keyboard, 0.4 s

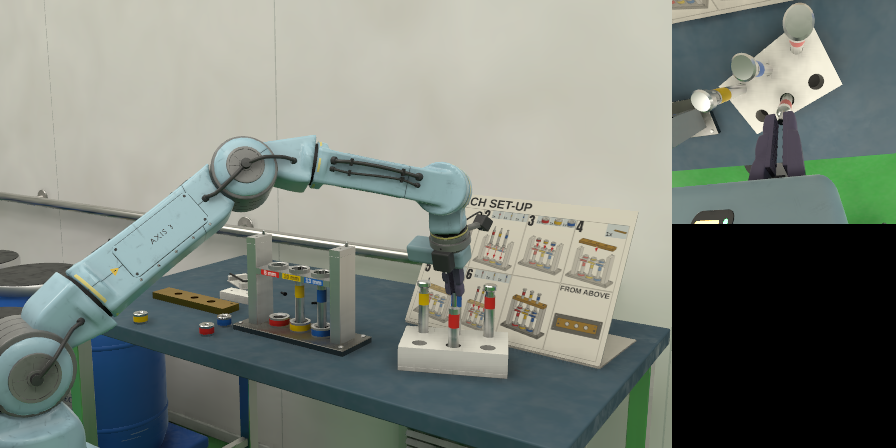R 209 347 1251, 18 94 29, 82 2 -57, 7. Base. Camera 497, 0 18 98, 100 0 0

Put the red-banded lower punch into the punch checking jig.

> r39 x7
